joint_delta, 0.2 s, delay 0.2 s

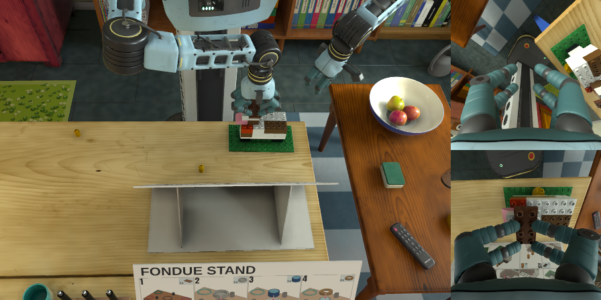R joints 97 13 -100 107 93 -80 16, 356 31 137, 0 0 -100, 22 98 0, 14, tips 19 -15 109, 19 15 109, -19 15 109, -19 -15 109. L joints 88 80 -93 138 -82 87 1, 296 236 146, -18 -11 -98, 55 -83 0, 26, tips 19 21 131, 19 -21 131, -19 -21 131, -19 21 131. Torso joints 656. Base. Camera 1024 -238 1001, -54 16 -83, 23 97 4

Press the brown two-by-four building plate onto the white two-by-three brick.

R492498492497490507501486t500506496i500490493m500488492r500510493 L500500500500500500500501t500500500i500500500m500500500r500500500
